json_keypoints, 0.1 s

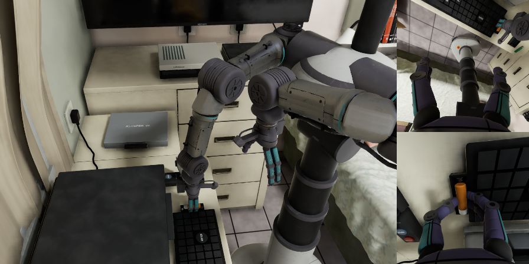R 334 -113 25, 0 0 -100, 33 94 0, 8, tips 0 -11 95, 8 9 97, -8 9 97. L 273 63 317, 0 0 -100, 0 -100 0, 83, tips 0 50 96, 8 -49 97, -8 -49 97. Camera 594 415 750, -37 -70 -61, -89 45 1
{"right": {"points": [333.9, -112.8, 145.1, 329.2, -126.2, 25.1, 338.5, -99.7, 25.0], "thumb": [0.0, -10.8, 95.2], "index": [7.6, 8.5, 96.7], "middle": [-7.6, 8.5, 96.6]}, "left": {"points": [273.0, 63.2, 436.6, 272.7, 11.6, 316.6, 272.8, 114.8, 316.6], "thumb": [0.0, 50.0, 96.0], "index": [7.6, -49.3, 96.7], "middle": [-7.6, -49.3, 96.7]}}

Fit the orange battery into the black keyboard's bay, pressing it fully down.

{"right": {"points": [333.3, -113.1, 145.7, 328.4, -126.4, 25.7, 337.8, -99.7, 25.7], "thumb": [0.0, -11.6, 95.1], "index": [7.6, 9.5, 96.7], "middle": [-7.6, 9.5, 96.6]}, "left": {"points": [273.2, 63.1, 436.6, 273.0, 11.5, 316.6, 273.1, 114.7, 316.6]}}
